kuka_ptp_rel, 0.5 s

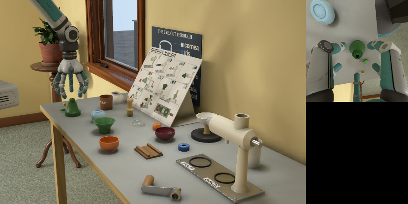R joints 4 10 131 0 39 -98, 446 -29 104, 0 0 -100, -6 100 0, 91, tips 0 -54 147, 51 -17 147, 31 43 146, -31 43 146, -51 -17 146. Torso joints 698. Base. Camera -476 -1385 532, 70 66 -28, 69 -73 0

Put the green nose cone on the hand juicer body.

PTP_REL {A1 0.01, A2 2.06, A3 0.36, A4 0.01, A5 -2.42, A6 -0.02}
GRIP(84.2)
SET_thumb({thumb_x 0.0, thumb_y 4.4, thumb_z 0.0})
SET_index({index_x -4.3, index_y 1.5, index_z 0.0})
SET_middle({middle_x -2.7, middle_y -3.7, middle_z 0.0})
SET_ring({ring_x 2.8, ring_y -3.7, ring_z 0.0})
SET_little({little_x 4.3, little_y 1.0, little_z 0.0})
